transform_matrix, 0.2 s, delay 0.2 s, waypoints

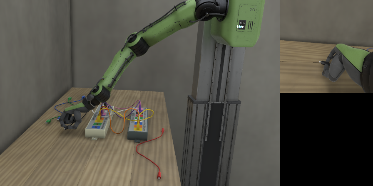R 102 -755 33, 36 -26 -90, -46 -88 7, 1, tips 18 35 106, 19 57 108, 7 45 63, -10 43 56. Base. Camera 1293 -583 543, -96 12 -27, 11 99 4
matrix: 0.812 -0.463 0.356 0.102 -0.391 -0.884 -0.257 -0.755 0.434 0.070 -0.898 0.033; gripper: 0.001; thumb: 0.018 0.035 0.106; index: 0.019 0.057 0.108; middle: 0.007 0.045 0.063; ring: -0.010 0.043 0.056
base: 0.000 0.000 0.000

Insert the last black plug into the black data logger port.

matrix: 0.965 -0.120 0.233 0.095 -0.092 -0.988 -0.127 -0.759 0.245 0.101 -0.964 0.080; gripper: 0.000; thumb: 0.019 0.043 0.102; index: 0.020 0.048 0.103; middle: 0.007 0.044 0.063; ring: -0.010 0.043 0.055
base: 0.000 0.000 0.001
